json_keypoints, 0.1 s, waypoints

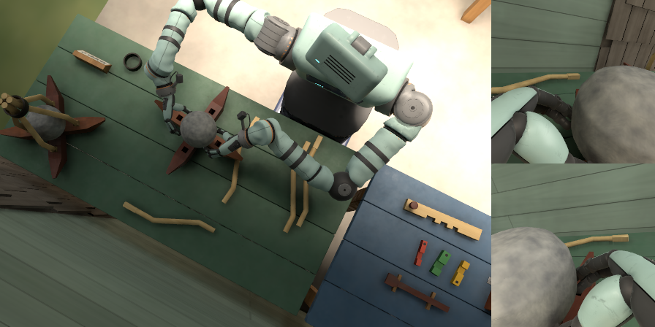R 443 -379 109, 3 81 -58, 100 -8 -6, 52, tips 12 7 105, 18 73 105, 3 70 105. L 453 -283 110, -8 -81 -58, -100 6 5, 53, tips 12 -6 104, 18 -72 105, 3 -71 105. Base. Camera 660 -41 1370, -15 -8 -99, -46 89 -1
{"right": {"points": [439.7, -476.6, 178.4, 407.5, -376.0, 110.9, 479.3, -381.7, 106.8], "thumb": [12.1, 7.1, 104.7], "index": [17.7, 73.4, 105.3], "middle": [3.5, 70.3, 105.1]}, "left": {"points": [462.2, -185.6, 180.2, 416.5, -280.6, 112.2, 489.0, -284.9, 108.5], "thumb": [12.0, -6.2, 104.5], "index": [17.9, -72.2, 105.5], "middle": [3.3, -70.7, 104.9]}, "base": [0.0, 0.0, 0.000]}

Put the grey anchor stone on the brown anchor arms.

{"right": {"points": [426.0, -491.4, 161.1, 400.7, -391.3, 93.6, 457.8, -395.3, 90.6], "thumb": [25.9, 27.6, 102.2], "index": [19.8, 48.2, 102.3], "middle": [3.6, 70.3, 105.1]}, "left": {"points": [446.4, -215.7, 162.9, 407.2, -311.3, 95.1, 465.8, -315.2, 92.3], "thumb": [30.0, -28.3, 101.4], "index": [18.9, -52.1, 102.5], "middle": [3.4, -69.9, 105.0]}, "base": [0.0, 0.1, 0.000]}
